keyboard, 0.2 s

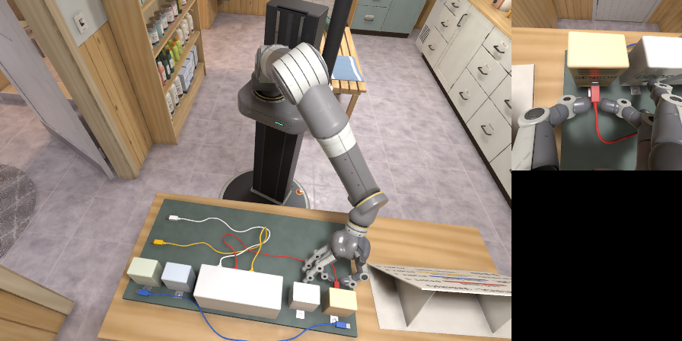R 276 829 244, -21 80 -56, -97 -9 23, 13, tips 0 -21 158, 30 95 176, 0 16 160, -30 94 177. Base. Camera 886, 3 78 63, 100 -4 0

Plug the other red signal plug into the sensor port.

> f1 w6 q1 x1
